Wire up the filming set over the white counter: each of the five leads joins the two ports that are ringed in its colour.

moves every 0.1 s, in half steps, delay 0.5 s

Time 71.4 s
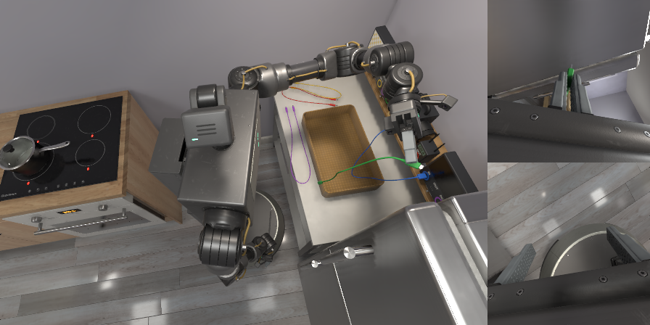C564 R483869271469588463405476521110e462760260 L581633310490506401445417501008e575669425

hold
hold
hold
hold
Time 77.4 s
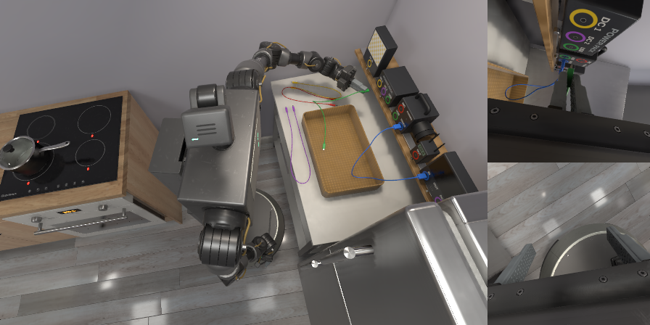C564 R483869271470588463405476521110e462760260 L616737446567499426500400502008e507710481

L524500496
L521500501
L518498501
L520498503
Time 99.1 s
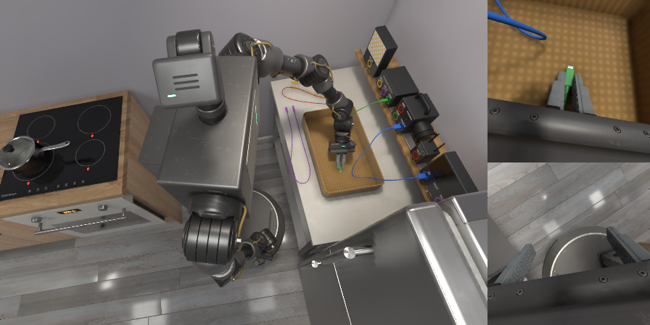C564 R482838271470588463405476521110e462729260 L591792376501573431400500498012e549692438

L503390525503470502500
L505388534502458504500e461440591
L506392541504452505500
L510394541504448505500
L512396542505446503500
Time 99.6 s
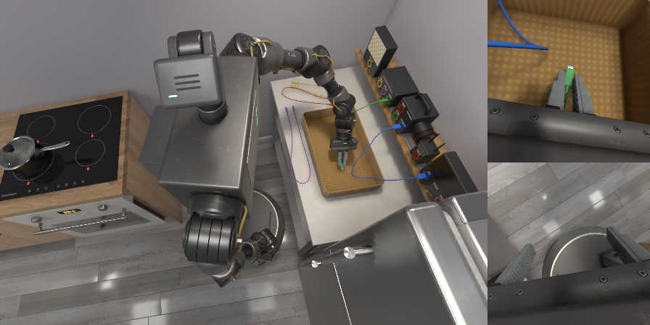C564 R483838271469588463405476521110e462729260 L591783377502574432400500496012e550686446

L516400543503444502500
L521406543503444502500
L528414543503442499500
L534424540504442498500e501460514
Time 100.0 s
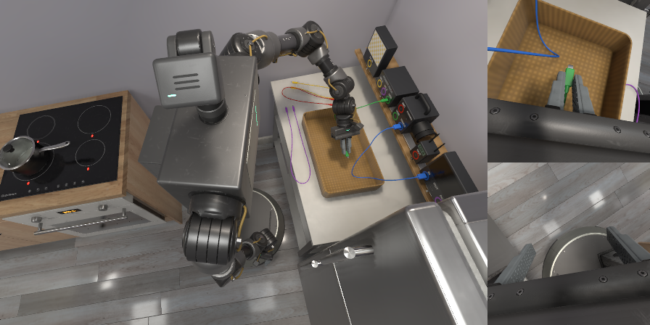C564 R482838271469588463405476521110e462729260 L592759384520576438406498467012e540671467

L538432537504442498500e512468503
L544440536502442497500e522476490
L547450534502442497500e532484482
L551462531501442494500e543490472
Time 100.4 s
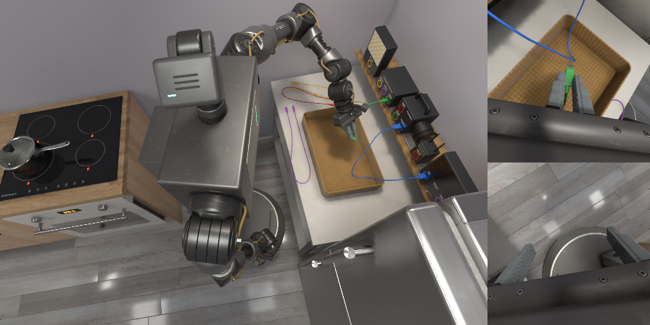C564 R482838271469588463405476521110e462729260 L595741392538578450422498437012e535664474

L557472530500442493500
L562480528498442492500
L564484525498444492500
L556490520498450492500
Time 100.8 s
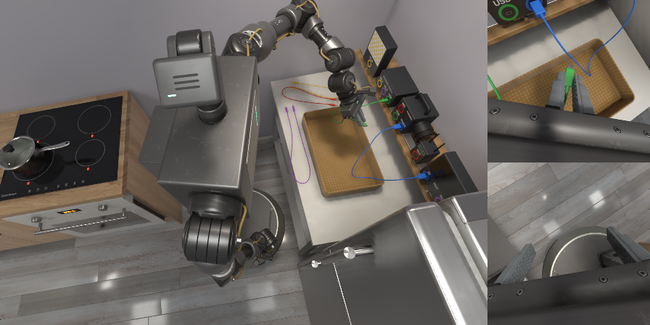C564 R482838271469588463405476521110e462729260 L603727400557578473456501410012e538657475

L545494515500460493500
L525498508499476497500
hold
L499500502500498500500
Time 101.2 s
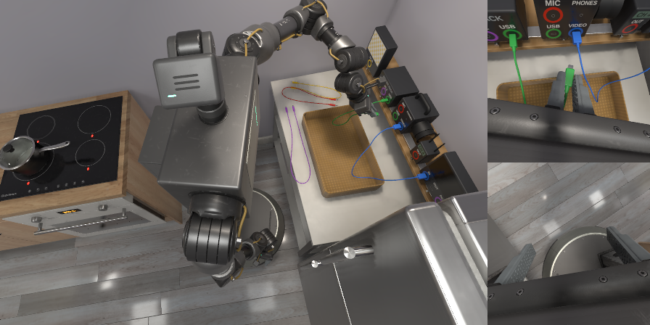C564 R482838271469588463405476521110e462729260 L615721406567574497493501400012e548657467

hold
L498500499
hold
hold
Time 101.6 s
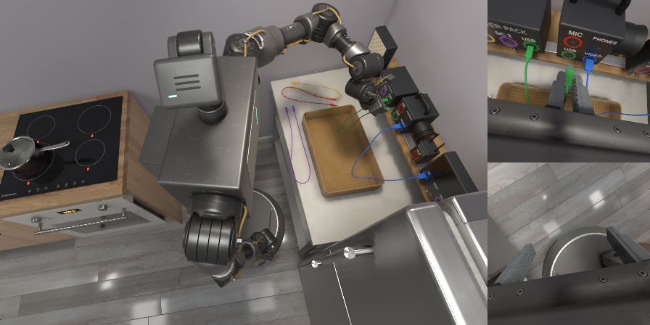C564 R483838271469588463405476521110e462729260 L622720409569572511516500401012e554658460

L513524501
L524546503e495518501
L534568506e492528498
L538572507e495528492
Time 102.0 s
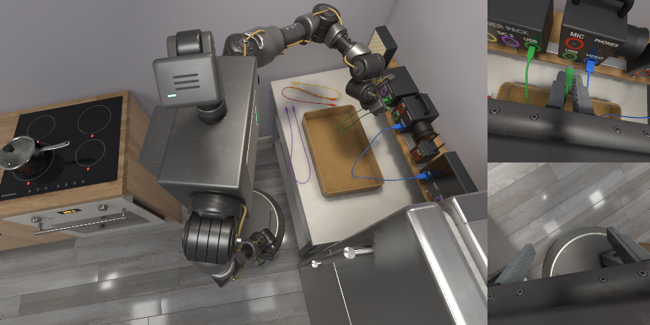C564 R482838271470588463405476521110e462729260 L622720409569572512517500401012e554658460

L536564506e498526492
L532550505e501518491
L527528505
L523512505
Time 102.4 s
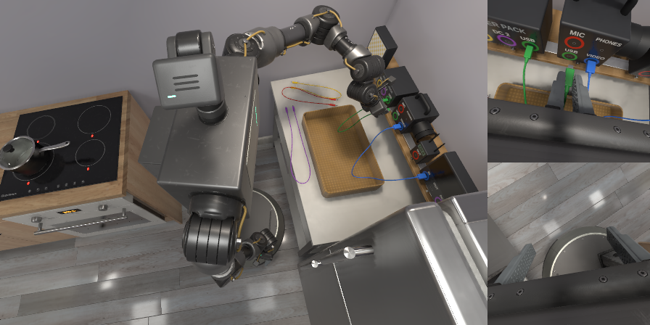C564 R482838271470588463405476521110e462729260 L624724409568572512517500401012e554660459

L518502504
L515500502
L517500503
L521500504
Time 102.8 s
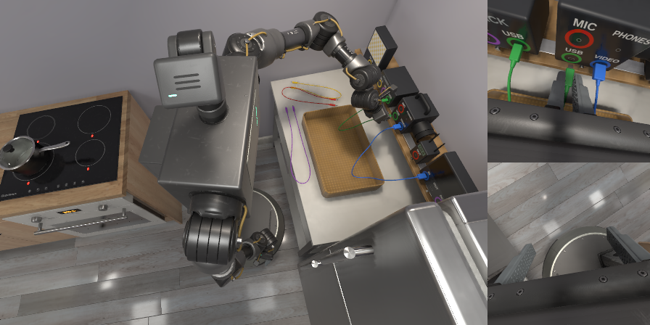C564 R483838271469588463405476521110e462729260 L631736410568572512517500401012e553664457

L527500505498500499500
L532500505
L532500505499496502500
L527500505500494504500
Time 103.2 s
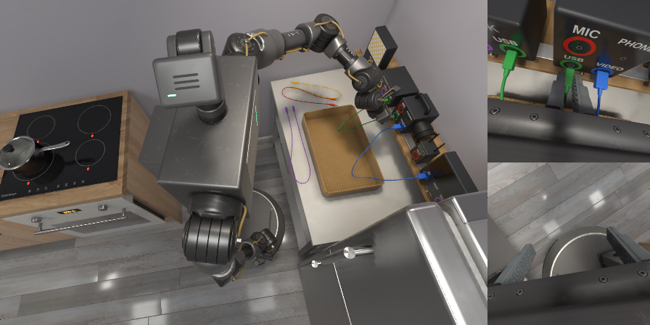C564 R482838271470588463405476521110e462729260 L635737411568572512517500401012e554665455

L527500505500494496500
R504500500 L527502505500496484500
L526502507499502486500
L525500506499506495500
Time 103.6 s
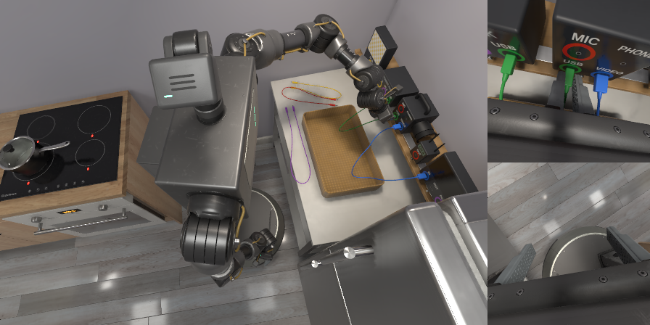C564 R482838271470588463405476521110e462729260 L636737411567573511516500401012e555665454

L516498505
L511498502501498498500
L509500501
L509500501500498496500
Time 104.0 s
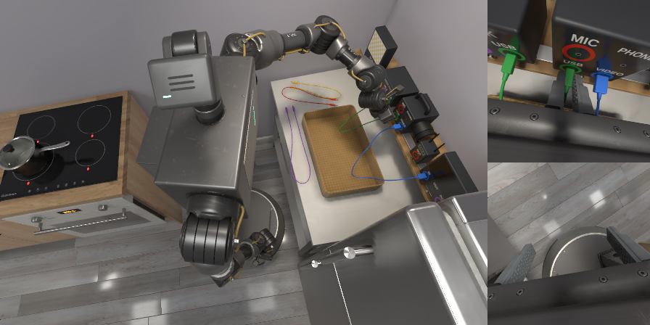C564 R482838271470588463405476521110e462729260 L636737411567573513518501402012e555665454

hold
hold
hold
L520498503e509492494
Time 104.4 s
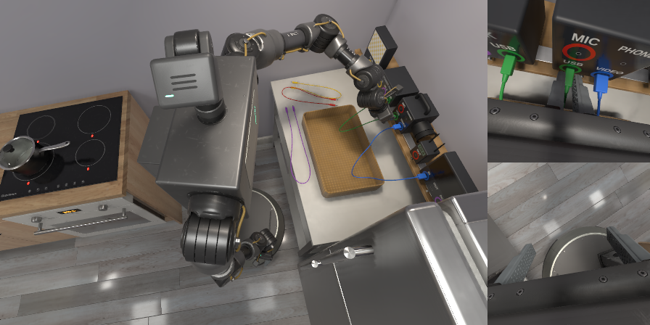C564 R482838271470588463405476521110e462729260 L636737411567573511516500401012e555665455

L528500503500500500500
L530498504498498503500
L530498504498498508500
L529498506497496510500
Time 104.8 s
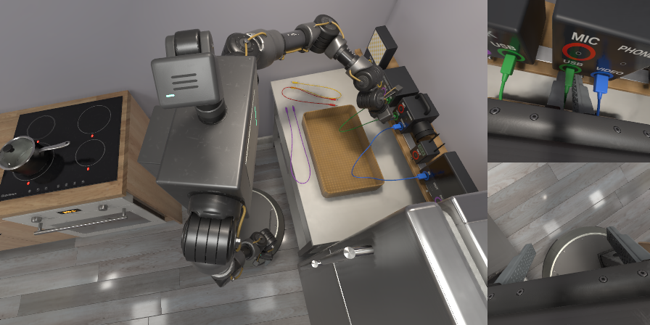C564 R482838271470588463405476521110e462729260 L636737411568572511516500401012e555665455

L529498506498494508500
L530500504501492494500
L530502504503492480500
L530504504503498472500
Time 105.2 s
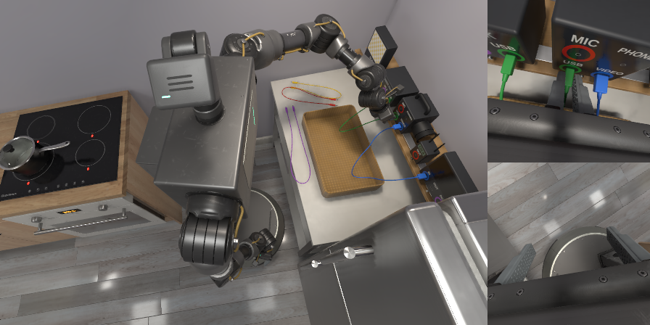C564 R482838271470588463405476521110e462729260 L636737411564576511516500401012e556664453

L529504506502506473500
L529502506503508476500
L529502506503506480500
L529500506500506493500
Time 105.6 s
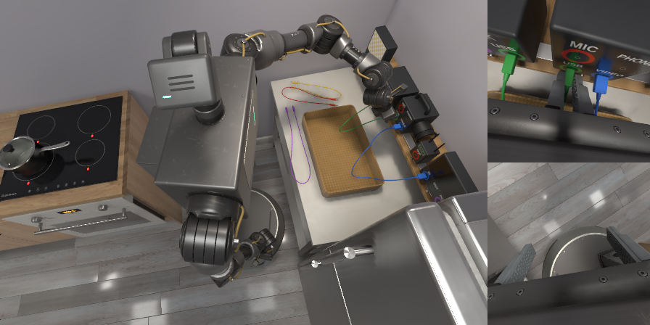C564 R482838271470588463405476521110e462729260 L636737411563577513519501402012e557664452

L529498506498504508500
L529498506496498514500
L528498503498492511500
L520500503500492500500
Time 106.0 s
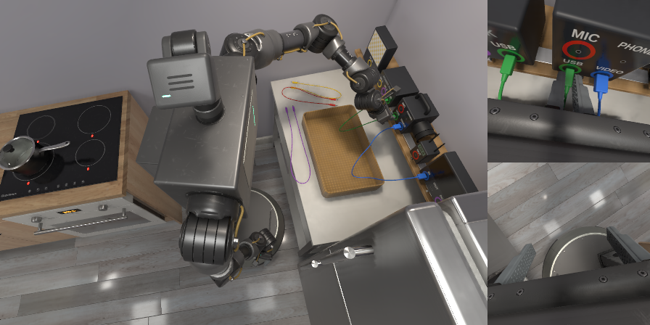C564 R482838271470588463405476521110e462729260 L636738411572569511515501401012e554665455

L509502501501496491500
hold
L506500501
hold
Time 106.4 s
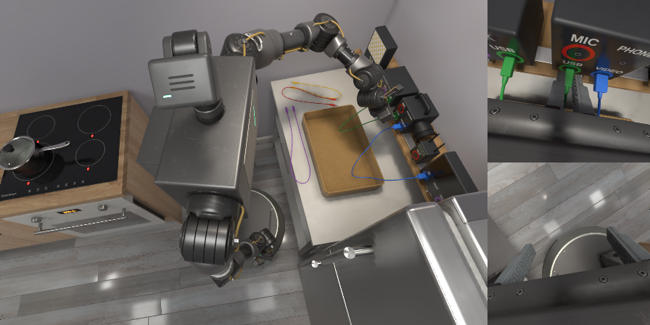C564 R482838271470588463405476521110e462729260 L637737411567574509514500401012e555664455

hold
L503500499
L498500499
L496500500e501494503
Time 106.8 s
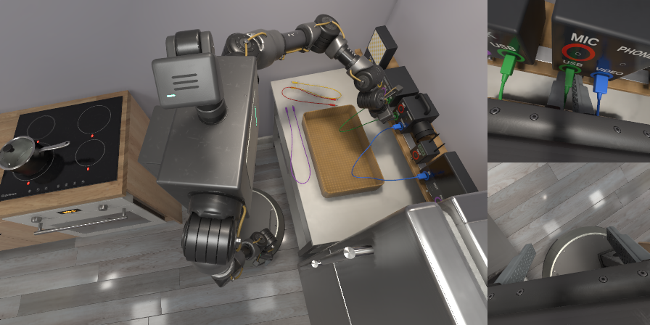C564 R482838271470588463405476521110e462729260 L637737411568573511516500401012e555665455

hold
hold
hold
L498500499500500500513
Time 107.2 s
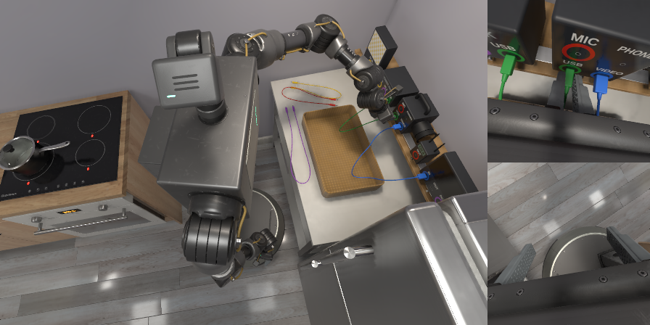C564 R482838271470588463405476521110e462729260 L637737411568572511516500401012e555665455

L500500500
hold
L498496499
L483484497
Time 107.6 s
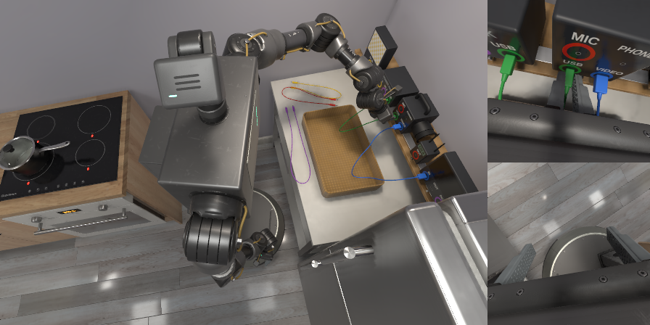C564 R483838271469588463405476521110e462729260 L637737411569572511516500401012e555664456

L464470494
L441462490
L426462488
L426466488e491490515
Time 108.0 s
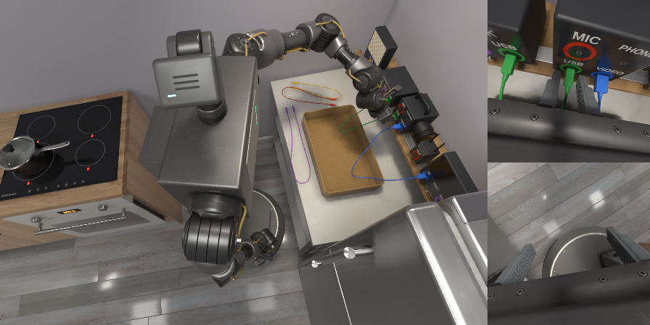C564 R482838271470588463405476521110e462729260 L636737411569572511516500401025e555664456

L434474490
L459486494
L483496497
hold
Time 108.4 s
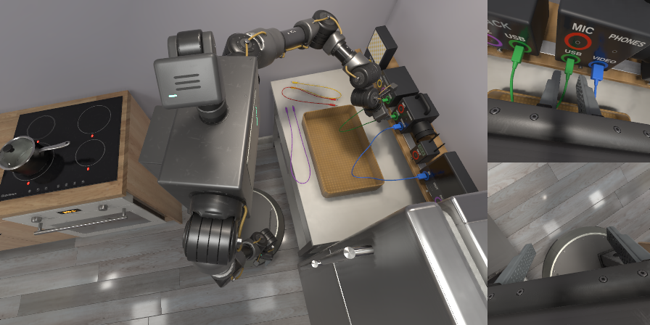C564 R482838271469588463405476521110e462729260 L626731409569572511516500401025e552663460

hold
hold
L479508520495502509497
L456516541491504515497
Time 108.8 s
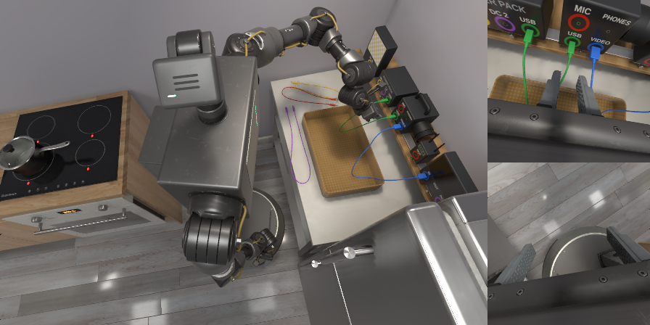C564 R482838271469588463405476521110e462729260 L617727408569572511516500401025e551662461

L436524564487506522500
L427530575484508523500
L428538580485510521500
L436544583488512516500
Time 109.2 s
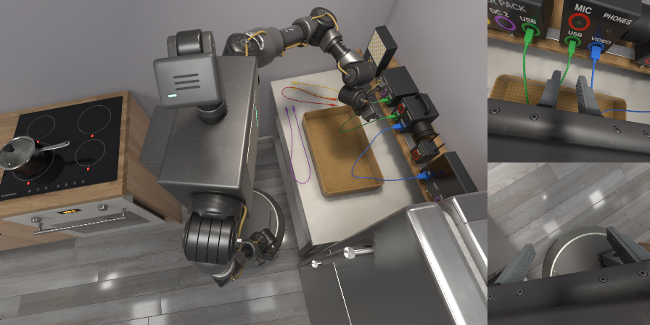C564 R483838271469588463405476521110e462729260 L617728408568572511516500401025e551662461

L447552580491514511500
L456558583495516504500
L462566585497516501500
L467568585500516496500
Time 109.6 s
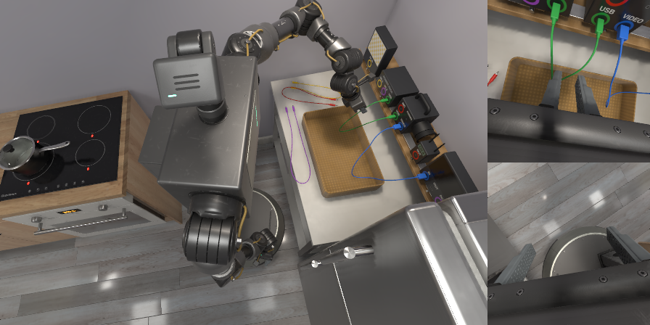C564 R482838271469588463405476521110e462729260 L605733421558582501513493401022e540659473

L472570584502516492500
L477572584505516491500e471508508
L483572581507516488500e485512502
L489576580508516486500
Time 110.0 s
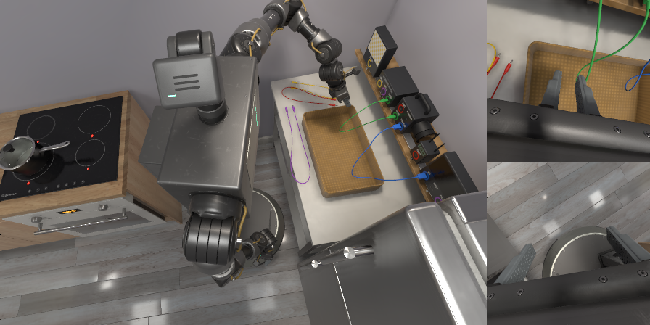C564 R482838271469588463405476521110e462729260 L594745439552585491503488401022e519656486

L489578580509518485500
L490576578509516485500
L489566568508514486500
L491552553506510490500
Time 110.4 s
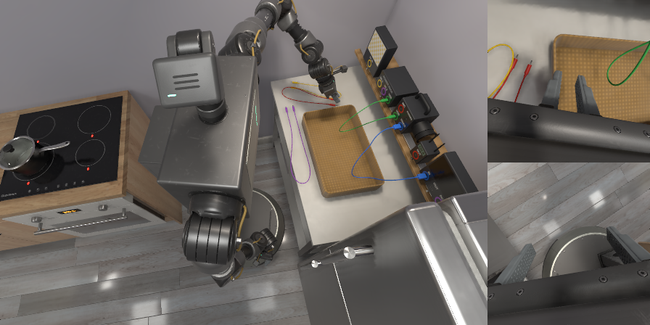C564 R482838271470588463405476521110e462729260 L590757453555583488493490401022e513656488

L496530530503506495500
hold
hold
hold
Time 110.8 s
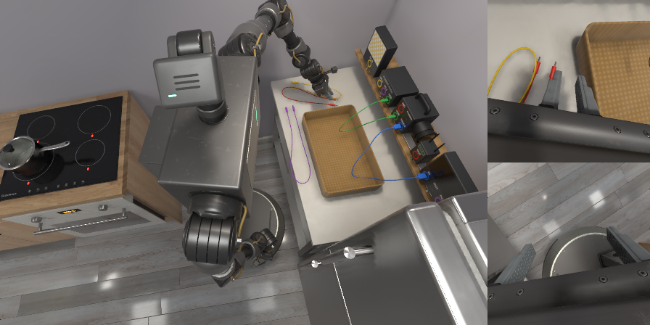C564 R483838271470588463405476521110e462729260 L588772468561578486481497402022e512663486

hold
L516522496501502498500
L535546493
L541558490500504500500
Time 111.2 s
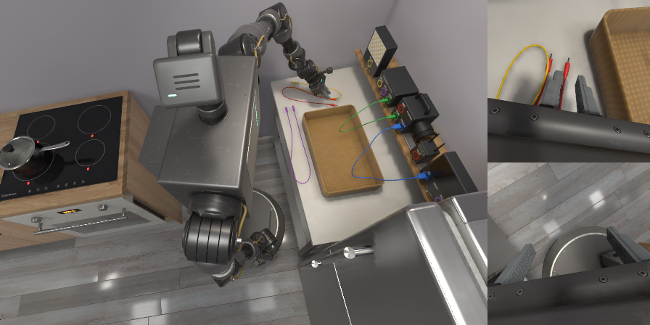C564 R482838271469588463405476521110e462729260 L587777474563576485477500403022e512669484

L537552492
L524544496
L511536497
L505530499
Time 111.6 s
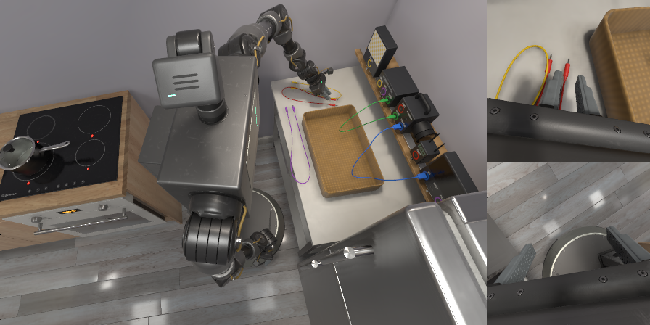C564 R482838271470588463405476521110e462729260 L589781473563576484476500403022e515673481

L505528499
L504518498
hold
hold
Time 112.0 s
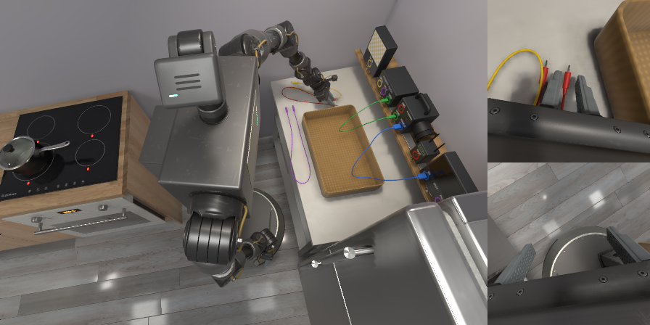C564 R483838271469588463405476521110e462729260 L595790472563576483474500403022e519682475

L501502498500500500478
hold
L502502501
hold
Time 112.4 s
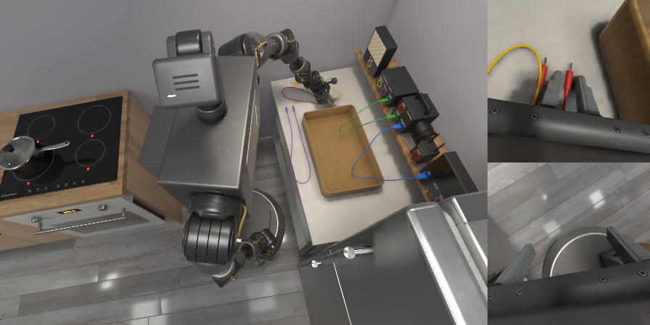C564 R482838271470588463405476521110e462729260 L596794472563576484475500403022e520687471

hold
hold
L502472501
L503440499498500499500
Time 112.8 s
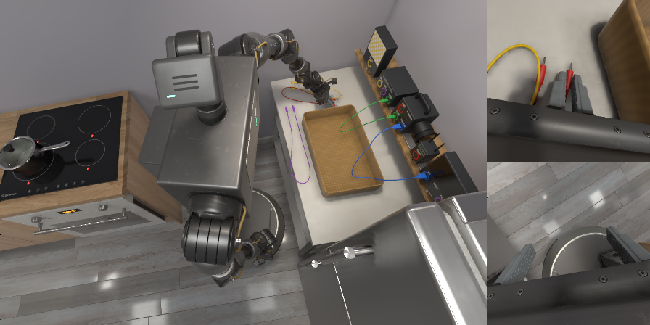C564 R482838271470588463405476521110e462729260 L595794472563576484475500403010e520687471

L504408493496498500500e491412558
L504396482490498501500
L511388470480496502500
L517390457472494504500
L523392451469492505500
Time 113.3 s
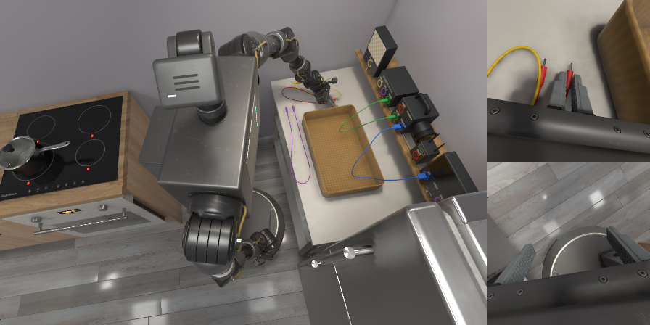C564 R483838271469588463405476521110e462729260 L596791472563576484475500403010e520686472

L524394449469492505500
L523396446470492503500
L526396441470490503500
L528400438470488503500
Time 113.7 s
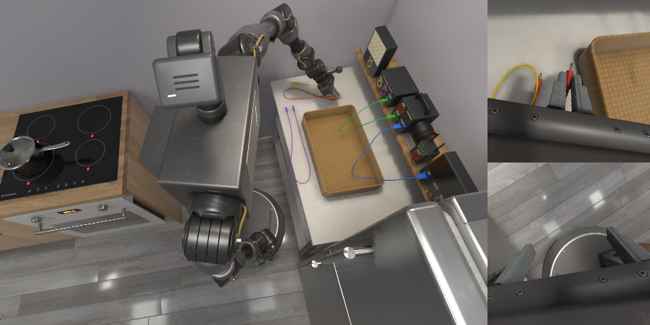C564 R482838271469588463405476521110e462729260 L597771468563575479477492403010e517669482

L531404434472486504500
L530410432475486503500
L534412429477484503500
L537418424477482503500e519488495
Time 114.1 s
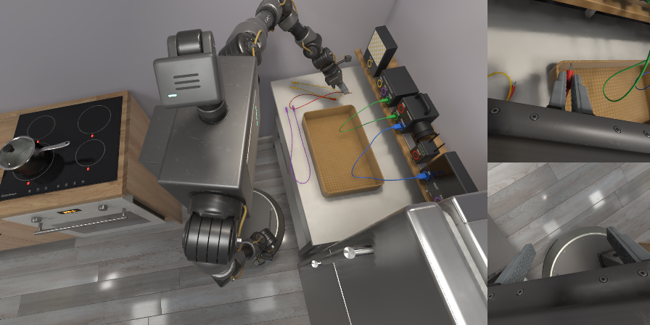C564 R482838271469588463405476521110e462729260 L602748457563570467485470406010e513656488

L539424421480482502500e529490492
L542430416483480501500
L542436416487480502500
L536448426490480501500
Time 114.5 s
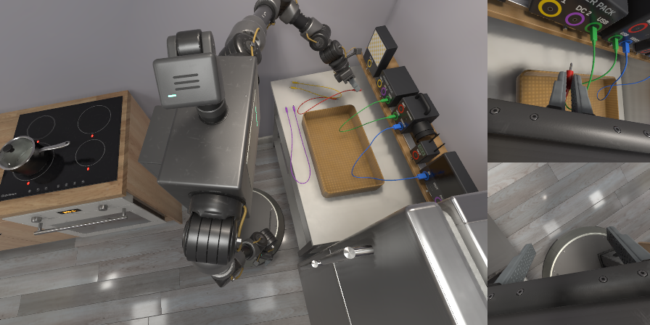C564 R482838271469588463405476521110e462729260 L608732445565566462493455411010e512652489

L528460442493484500500
L516476465
hold
L501498498498500499500
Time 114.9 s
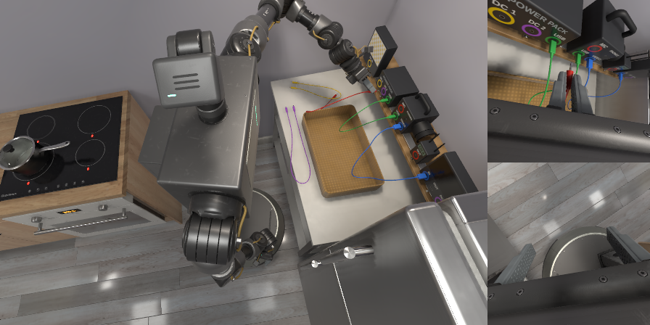C564 R482838271469588463405476521110e462729260 L615718429569562462506444417010e517650488

hold
hold
hold
hold
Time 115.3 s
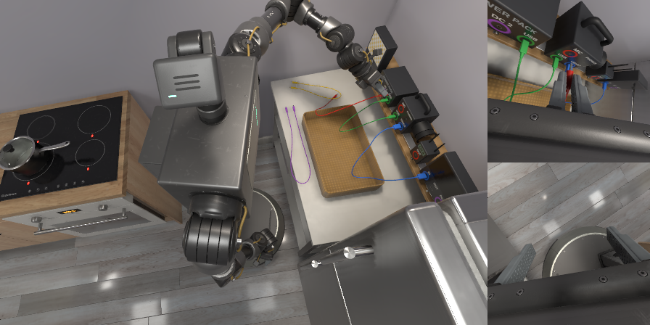C564 R483838271469588463405476521110e462729260 L620710419572561466513441421010e525652484

L513522487
L528542473
L539562458
L544564459502498501500
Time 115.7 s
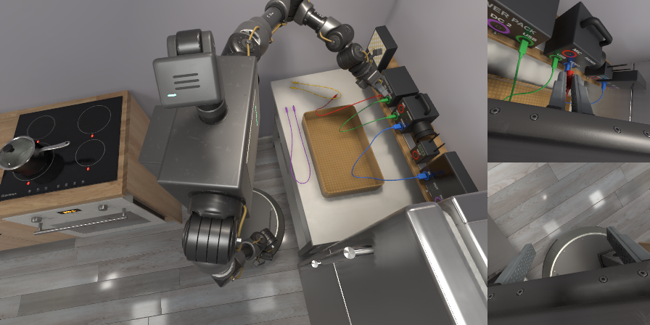C564 R482838271469588463405476521110e462729260 L620711420572560466513440421010e525652484

L539552467
L533532480
L525512494
L521502501
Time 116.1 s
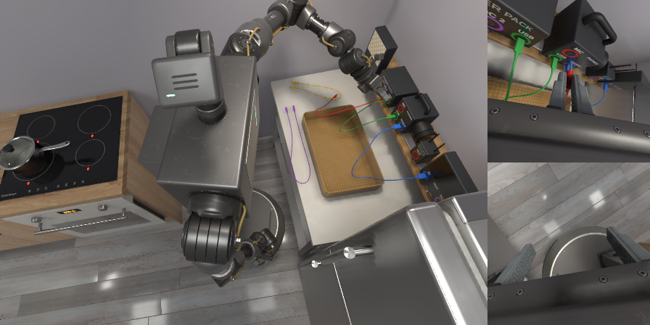C564 R482838271470588463405476521110e462729260 L624716416572560466513440421010e528655482

L518498504
L520498503
L521500501
L523500505e515494490
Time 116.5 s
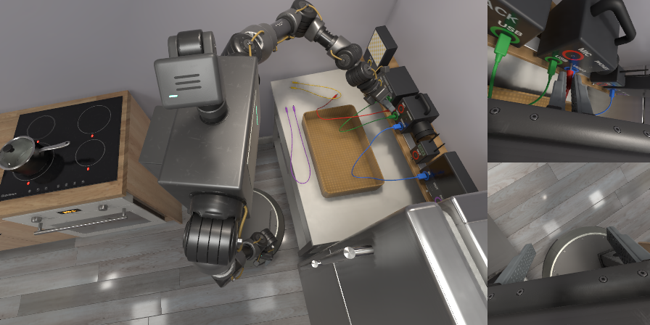C564 R483838271469588463405476521110e462729260 L631725411572561467514440421010e535662475

L527500505
L529498506500500500500
L529498506498500503500
L523498505499498506500
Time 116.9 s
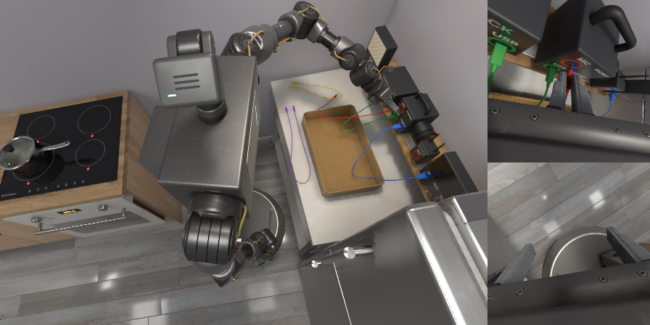C564 R482838271469588463405476521110e462729260 L635725411572561466513440421010e538663473

L520498505500492500500
L520500505502488489500
L520500505501494487500
L517498506501504491500
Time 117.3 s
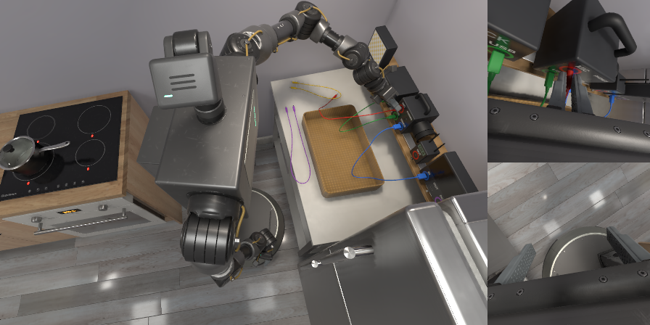C564 R482838271470588463405476521110e462729260 L637725412570562465513440421010e541662471

L511498505499504497500
L503498502500498500500
L502498501
hold
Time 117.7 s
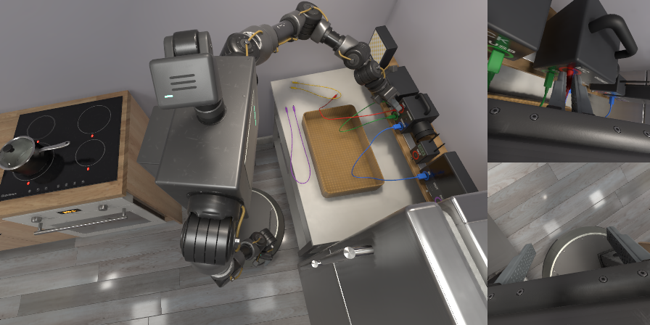C564 R482838271470588463405476521110e462729260 L638725411571562467515440421010e541662471

L502498501499498497500
hold
hold
hold
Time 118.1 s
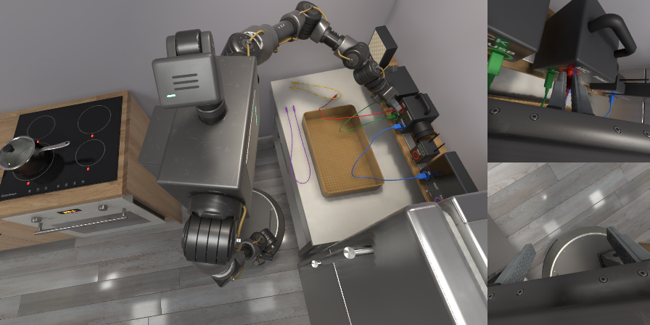C564 R482838271469588463405476521110e462729260 L638725412571561466513440421010e540662471

L500498500
L497498501
hold
hold
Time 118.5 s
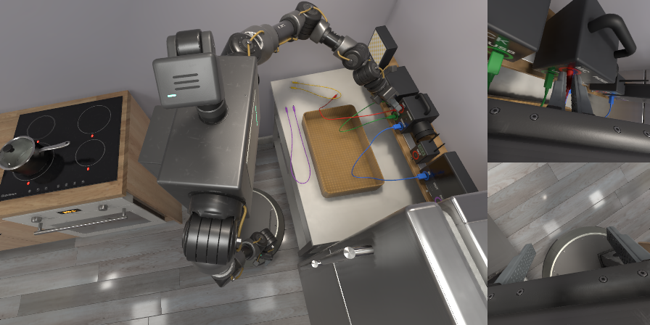C564 R482838271469588463405476521110e462729260 L638725411572561466513440421010e540663471

L497498501500500500513
L500498500
hold
L496498502
L481488507
L462476512
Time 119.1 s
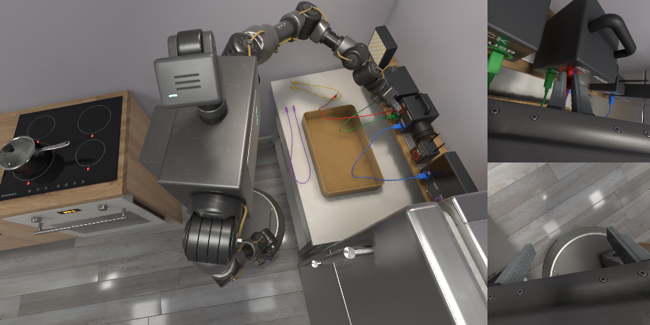C564 R483838271469588463405476521110e462729260 L638725411572561466513440421010e540663472

L438468514
L423468512
L420472508
L432478503
